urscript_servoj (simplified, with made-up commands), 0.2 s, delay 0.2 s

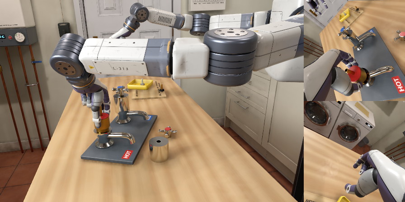R joints 87 16 -72 57 61 -68 29, 760 -75 182, 2 3 -100, 98 21 3, 30, tips 15 15 124, 15 78 125, 6 44 74, -10 40 66, -21 39 60. L joints 82 48 -77 47 118 -86 -82, 633 391 95, 0 0 -100, -19 98 0, 40, tips 14 -19 124, 24 -73 125, 6 -73 125, -10 -42 56, -22 -42 51. Torso joints 694. Base. Camera 340 941 368, 24 -91 -35, -97 -24 -4
right: servoj([1.5215, 0.2794, -1.2499, 0.9982, 1.0669, -1.1885, 0.5045])
right: rq_move(174)
right: set_thumb([0.015, 0.015, 0.124])
right: set_index([0.015, 0.078, 0.125])
right: set_middle([0.006, 0.044, 0.074])
right: set_ring([-0.010, 0.040, 0.066])
right: set_little([-0.021, 0.039, 0.060])
left: servoj([1.4289, 0.8429, -1.3415, 0.8223, 2.0529, -1.4997, -1.4274])
left: rq_move(149)
left: set_thumb([0.014, -0.019, 0.124])
left: set_index([0.024, -0.073, 0.125])
left: set_middle([0.006, -0.073, 0.125])
left: set_ring([-0.010, -0.042, 0.056])
left: set_little([-0.022, -0.042, 0.051])
set_torso([0.694])
set_base([0.000, 0.000, 0.0000])

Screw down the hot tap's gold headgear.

right: servoj([1.5220, 0.2774, -1.2497, 0.9939, 1.0675, -1.1881, 0.5021])
right: set_thumb([0.015, 0.016, 0.124])
right: set_index([0.016, 0.078, 0.125])
right: set_little([-0.021, 0.039, 0.059])
left: servoj([1.4060, 1.1067, -1.3999, 1.3661, 1.7162, -0.9686, -0.3751])
left: rq_move(135)
left: set_thumb([0.015, -0.016, 0.124])
left: set_index([0.024, -0.077, 0.125])
left: set_middle([0.006, -0.077, 0.125])
left: set_ring([-0.010, -0.041, 0.058])
left: set_little([-0.022, -0.041, 0.052])
set_base([0.000, 0.000, 0.0003])
